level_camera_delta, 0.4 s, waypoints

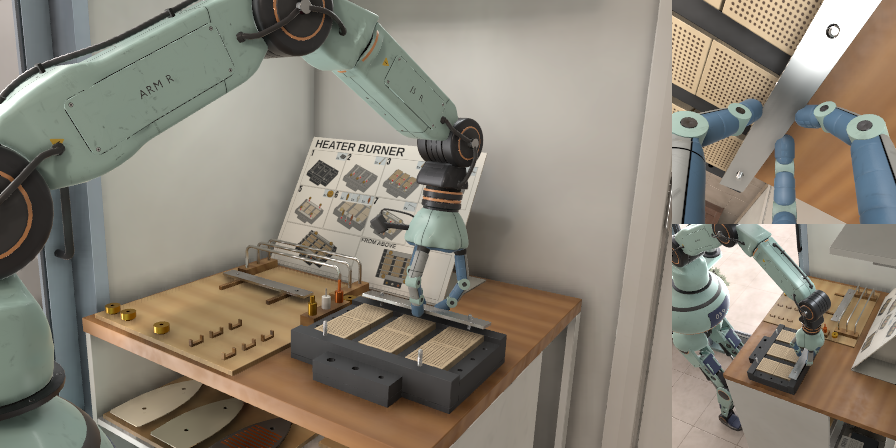R 147 344 900, -10 99 -11, 59 15 79, 28, tips 0 -28 147, 16 10 145, -16 10 145. Base. Camera 405, 0 24 97, 100 -2 0

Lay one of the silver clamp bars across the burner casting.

R500508500493500505485t500509497i499495499m501495499 B500500500
